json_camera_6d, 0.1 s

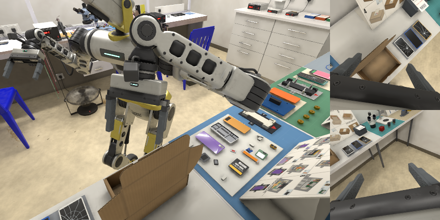R -599 -142 758, -4 94 -35, -100 -5 -2, 110. L -70 48 407, -15 97 21, -95 -20 24, 110. Base. Camera 609, 0 -79 -62
{"right": {"position": [-0.599, -0.142, 0.758], "rotation": [0.037, -0.351, -0.936, -0.998, -0.053, -0.020], "gripper": 0.110}, "left": {"position": [-0.070, 0.048, 0.407], "rotation": [-0.278, 0.164, -0.946, -0.949, -0.196, 0.245], "gripper": 0.110}, "base": [0.000, 0.000, 0.000]}

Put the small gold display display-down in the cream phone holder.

{"right": {"position": [-0.598, -0.141, 0.758], "rotation": [0.038, -0.351, -0.935, -0.998, -0.054, -0.020], "gripper": 0.110}, "left": {"position": [-0.069, 0.048, 0.408], "rotation": [-0.278, 0.164, -0.946, -0.950, -0.196, 0.245], "gripper": 0.110}, "base": [0.000, 0.000, 0.102]}
